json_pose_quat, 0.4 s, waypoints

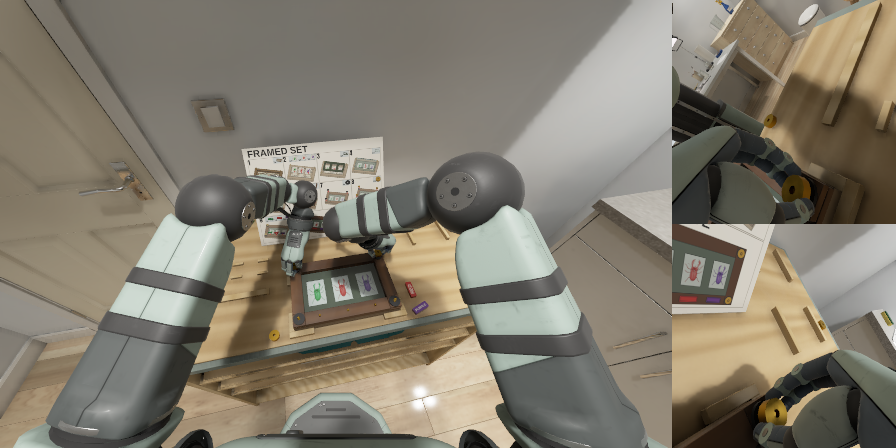R 517 -121 914, -1 0 -100, 52 -85 0, 17, tips 12 24 104, 20 54 106, 5 55 105, -8 36 47. L 472 116 915, -1 1 -100, 97 -23 -1, 18, tips 13 -25 104, 20 -54 105, 6 -56 105, -9 -37 47. Base. Head 0 47. Camera 136 0 1449, 68 0 -74, 0 -100 0
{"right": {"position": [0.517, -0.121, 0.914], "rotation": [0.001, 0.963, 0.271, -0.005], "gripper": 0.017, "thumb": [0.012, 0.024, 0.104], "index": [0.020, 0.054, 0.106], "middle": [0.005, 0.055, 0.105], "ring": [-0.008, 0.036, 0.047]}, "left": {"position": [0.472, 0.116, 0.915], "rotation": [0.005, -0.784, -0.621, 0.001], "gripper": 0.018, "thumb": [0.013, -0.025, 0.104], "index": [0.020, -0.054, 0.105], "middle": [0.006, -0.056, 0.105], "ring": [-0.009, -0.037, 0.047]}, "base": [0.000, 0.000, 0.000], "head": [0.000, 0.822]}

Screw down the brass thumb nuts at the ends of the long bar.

{"right": {"rotation": [-0.002, 0.897, 0.442, -0.004], "gripper": 0.020, "thumb": [0.013, 0.022, 0.104], "index": [0.020, 0.055, 0.106], "middle": [0.006, 0.057, 0.106]}, "left": {"position": [0.472, 0.117, 0.915], "rotation": [0.006, -0.661, -0.750, 0.002], "gripper": 0.022, "thumb": [0.012, -0.022, 0.104], "index": [0.020, -0.056, 0.105], "middle": [0.006, -0.057, 0.105], "ring": [-0.008, -0.036, 0.047]}}
